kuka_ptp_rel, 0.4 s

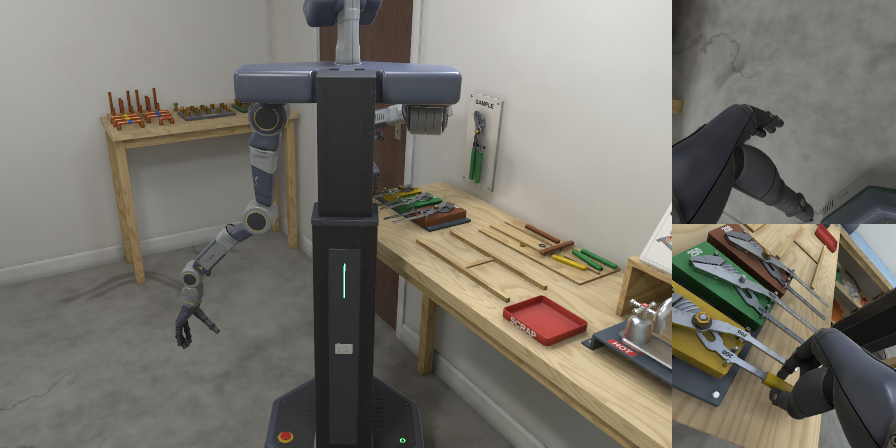R joints 8 82 -107 72 108 -101 -145, 380 -68 895, 0 1 -100, -88 -48 0, 4, tips 15 33 125, 16 58 125, 7 45 63, -10 43 56, -22 42 51. L joints 90 11 -5 32 2 -35 -7, 107 469 495, -9 -47 -88, -15 -87 48, 96, tips 15 12 123, 21 -106 124, 4 -106 125, -13 -107 122, -28 -104 102. Torso joints 615. Base. Camera -1468 -28 1612, 91 4 -41, 4 -100 0

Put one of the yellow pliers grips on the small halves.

R: PTP_REL {A1 3.56, A2 0.72, A3 -0.98, A4 -0.88, A5 -1.13, A6 -0.83, A7 -4.50}
R: GRIP(0.0)
L: PTP_REL {A1 -0.02, A2 0.23, A3 0.00, A4 -0.51, A5 0.06, A6 0.27, A7 -0.03}
